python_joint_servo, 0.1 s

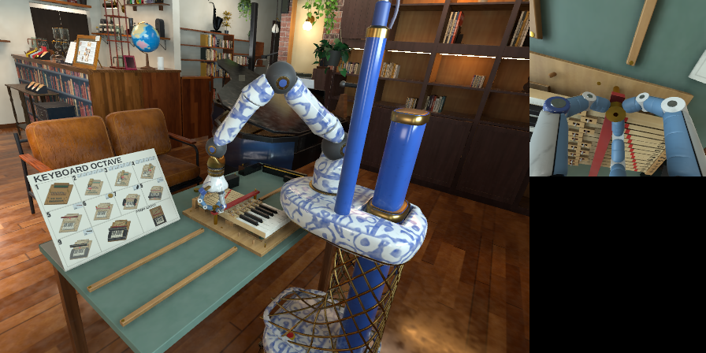R joints -62 42 -22 110 27 33 36, 376 306 77, 1 0 -100, 97 -24 1, 20, tips 0 -20 131, 14 8 132, -15 10 132. Torso joints 574. Base. Camera -363 1015 650, 54 -75 -38, -79 -61 8
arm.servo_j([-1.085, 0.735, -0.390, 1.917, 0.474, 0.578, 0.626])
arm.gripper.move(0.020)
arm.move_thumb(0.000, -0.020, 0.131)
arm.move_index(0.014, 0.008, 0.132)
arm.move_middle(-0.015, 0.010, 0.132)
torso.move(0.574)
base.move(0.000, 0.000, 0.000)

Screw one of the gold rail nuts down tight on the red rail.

arm.servo_j([-1.192, 0.769, -0.528, 1.917, 0.627, 0.626, 1.030])
arm.gripper.move(0.005)
arm.move_thumb(0.000, -0.014, 0.128)
arm.move_index(0.002, 0.003, 0.125)
arm.move_middle(-0.004, 0.001, 0.124)
